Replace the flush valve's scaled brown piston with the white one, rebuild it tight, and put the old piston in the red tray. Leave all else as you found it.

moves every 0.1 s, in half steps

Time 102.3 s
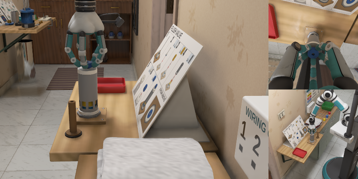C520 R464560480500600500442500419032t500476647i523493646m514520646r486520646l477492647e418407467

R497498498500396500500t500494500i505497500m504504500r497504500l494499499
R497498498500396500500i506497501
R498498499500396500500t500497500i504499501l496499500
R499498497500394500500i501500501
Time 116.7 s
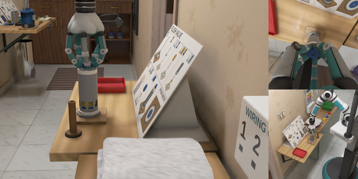C520 R464561480500600500441500419031t500476646i520487646m519515646r491522646l476497646e419407467

R498498499500506500500t500499500i501501500m499502500l499499500
R498498499500506500500t500495500i505500500m501505500r496503500l496497500
R497496498500506500500t500494500i508501499m501509500r493504499l494495500
R497486498i507502500m500509501r493503500l496495501
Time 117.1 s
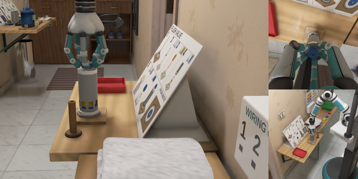C520 R463560480500600500438500422040t500471646i525488646m519521645r486524646l472494646e419407467

R498468499m499505501
R496458491i502502501r498500501
R493460477500498500500l500499500
R486474450500496500500
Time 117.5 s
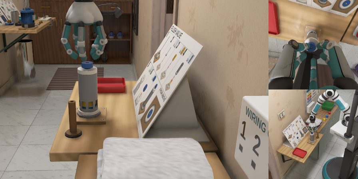C520 R463552476500600500438500421044t500470646i528490646m518524646r483525647l471491647e414402465

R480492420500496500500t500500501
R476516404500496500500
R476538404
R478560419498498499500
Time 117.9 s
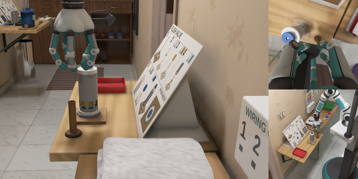C520 R458558456500600501440501420044t500470647i528491646m518524646r483525647l471491646e415402455

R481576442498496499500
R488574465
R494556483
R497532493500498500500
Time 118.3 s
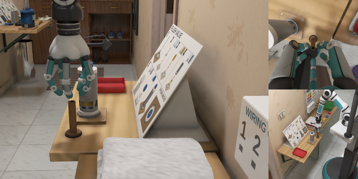C520 R457571450500600500441500419044t500470647i528491646m518524646r483525647l471491646e425412450

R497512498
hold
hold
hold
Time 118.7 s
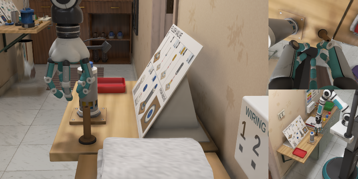C520 R456573450500600500442500418044t500470647i528491646m518524646r483525647l471491646e426413450

hold
hold
hold
R510498487
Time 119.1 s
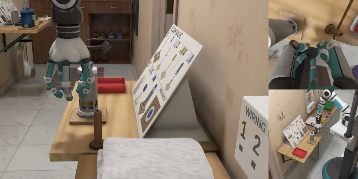C520 R457573450500600500442500418044t500470647i528491646m518524646r483525647l471491646e426413450

R526498476
R543498463
R556498454
R559498449
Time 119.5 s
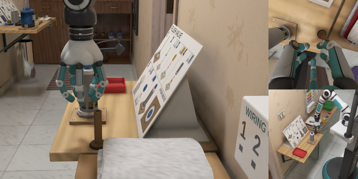C520 R467573441500600500442500418044t500470647i528491646m518524646r483525647l471491646e428416445

R554498453
R542498465
R526498476498500499500
R512498488
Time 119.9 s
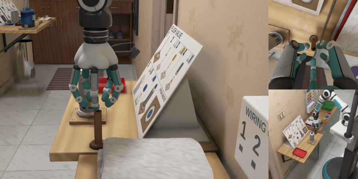C520 R476573435500600500442500418044t500470647i528491646m518524646r483525647l471491646e430419441

hold
hold
R498508499t500503500i499501500m499499500r501498500l501500500
R498518499t500506500i496502500m497497500r503495500l504501500
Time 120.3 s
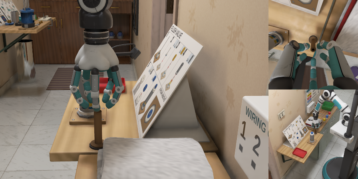C520 R476575435500600500442500418042t500472647i528491647m518524646r483524647l472491646e430420440

R497526498m497497500
R498530499t500506500i495501500m497496500r503495500l504501500
R498530499t500506500i495501500m497496500r503495500l505501500
R497528498t500506500i495501500m497496500r503495500
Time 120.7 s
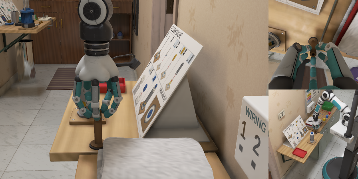C520 R476581434500600500442500418028t500479647i522493647m514519647r487518647l477492647e433425440

R497522498t500506500i495502500m497496500r503495500l505502500
R498514499t500506500i495502500m497496500r504495500l505502500
R498506499500502500500t500506500i495502500m497496500r504495500l505502500
R498500499500504500500t500506499i495502500m497496500r504495499l505502500
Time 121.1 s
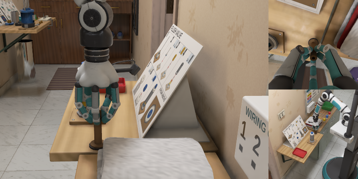C520 R476584434500600500441499419018t500485648i517495647m511515647r490514648l482494647e435428440

R498498499501506498500t500501499i495502500m497496500r501499499l505502500
R498496499i494502500m500499500l505502500
R501480505500502500500t500502499i498500499m499498499r502497498l501500499
R506462517t500510496i491503494m494491494r507489494l509503494
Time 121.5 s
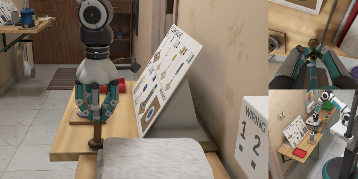C520 R476583435500600500439500421018t500485647i515495648m511515648r490515648l484495648e434427440

R519448542t500515492i483506488m488484489r512482488l517505489
R532444568t500518489i477508484m485480484r516478483l522507485
R536452587l521507486
R536462596500498500500i479507486
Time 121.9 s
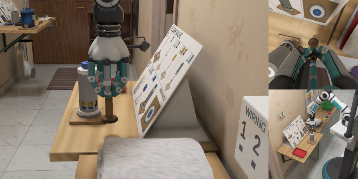C520 R483571451500600500439500421014t500487647i513496646m509513647r491514647l486495646e431421449

R531470600r515478484
R525474602
R520480603
R516482605
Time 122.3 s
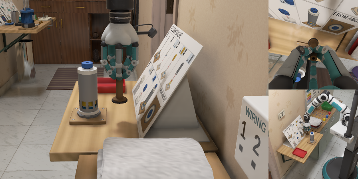C520 R489566474500600499440499420014t500487647i513496646m509513647r491514647l486495646e430420462

R508486607
R501488608503498499500i480508486l520508487
R496490607
R489492608
